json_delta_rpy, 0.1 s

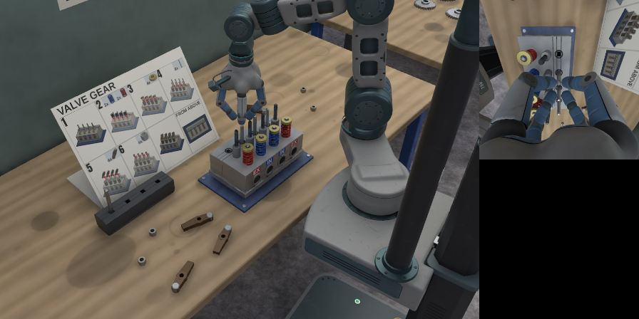R 451 3 195, 0 0 -100, 60 -80 0, 21, tips 0 -20 157, 20 0 157, 0 20 157, -20 0 158. Base. Camera -172 883 996, 43 -61 -67, -82 -58 -1

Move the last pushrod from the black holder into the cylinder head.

{"arm": {"position": {"x": 4.7, "y": 12.3, "z": 9.8}}}
